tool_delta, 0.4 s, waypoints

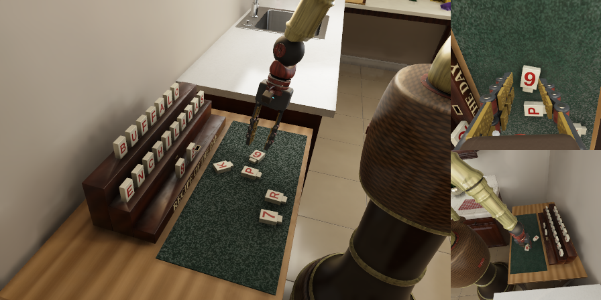R 134 579 835, -17 98 -10, 91 12 -40, 42. Camera 645, 3 60 80, 100 -5 0

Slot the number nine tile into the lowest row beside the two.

R506506511493482522500
